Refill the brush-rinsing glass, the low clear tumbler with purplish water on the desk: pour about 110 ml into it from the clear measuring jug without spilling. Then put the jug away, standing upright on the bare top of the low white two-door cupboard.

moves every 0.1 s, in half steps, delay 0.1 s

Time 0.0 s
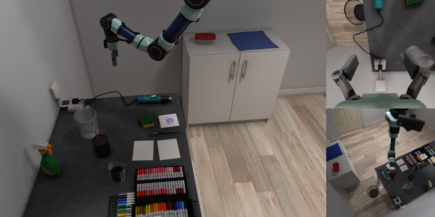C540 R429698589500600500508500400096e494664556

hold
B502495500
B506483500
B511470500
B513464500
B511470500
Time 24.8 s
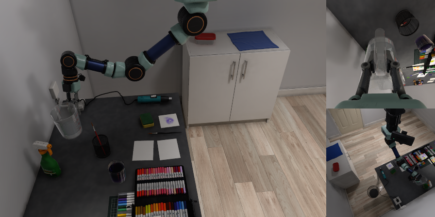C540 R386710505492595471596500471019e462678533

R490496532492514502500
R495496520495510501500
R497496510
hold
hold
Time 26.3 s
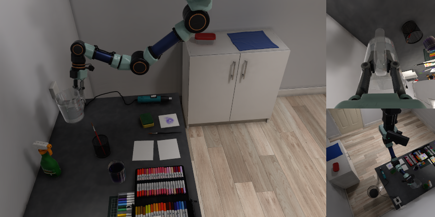C540 R388710536485594469588499453019e469680555

B471464446
B467461441
B464459435
R500498500499500502500 B462456430
B459453425
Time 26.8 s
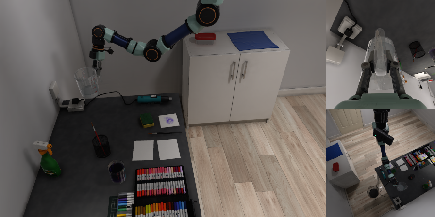C540 R406710589478594473576499435019e489680590

B457451422
B455449420
B453447416
B452445414
B451445413
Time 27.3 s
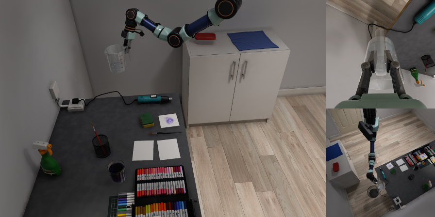C540 R447710651471594481554499416019e527680627

B450444411
B450444411
B452445413
B452445413
B452446414
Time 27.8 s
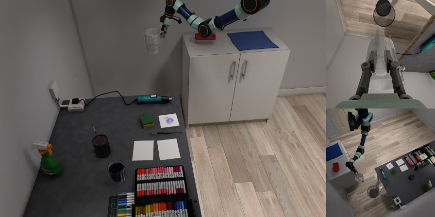C540 R502710697467594490528499404019e567680650

B455449419
B457451422
B459453427
B462456431
B465459435
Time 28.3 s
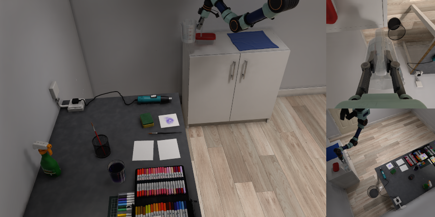C540 R568710725466594500499499400019e618680662

R498498499499500502500 B468462440
B472466447
B475469453
R499498502 B479474461
B482478467
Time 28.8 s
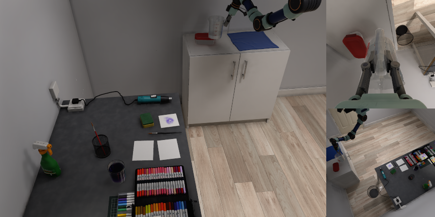C540 R619710734466594506479499402019e660680661

B487483474
B491488482
B495493490
hold
R497496501502500501500
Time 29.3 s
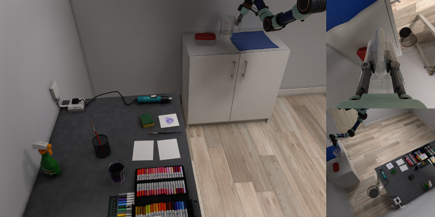C540 R634710734467594508473499404019e670680659

hold
R500498500
hold
hold
R501506503
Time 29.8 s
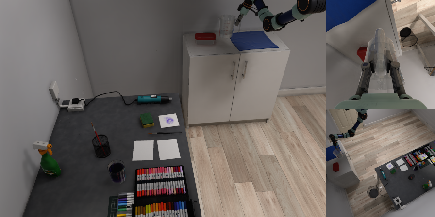C540 R634710734467594509473499404019e670680659

R501516505
R503530511
R505546515
R507564520
R506578522503500502500
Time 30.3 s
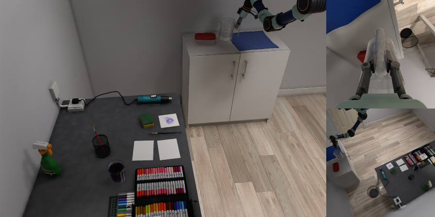C540 R635720737467594508473499404019e671680659

R504578516
R503572511
R503556507
R501540505
R501524503
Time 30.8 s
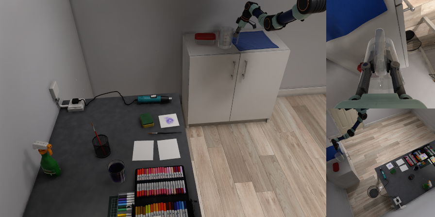C540 R635737740467594509473500404019e671679660

R499516502
R500510500
R500508500
hold
hold
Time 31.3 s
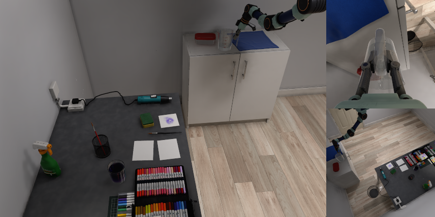C540 R635740740466594510473500404019e671679660

hold
R498504499498500499526
hold
R500502500500500500500
hold
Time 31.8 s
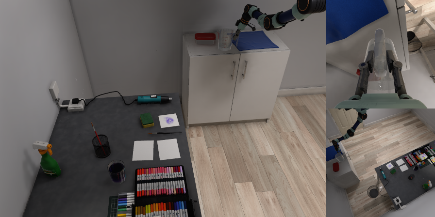C540 R635741740467594509473500404033e671679660

hold
hold
R503496499
R507490497
R515478495
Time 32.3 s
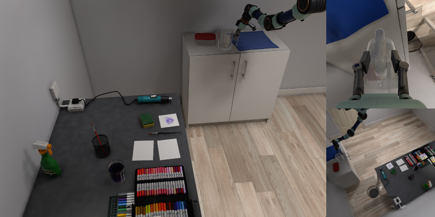C540 R636740740467594509473500404047e671680660

R523464493
R533446492500500500540
R542432488500500500540
R545428487500500500540
R542436488497500501540
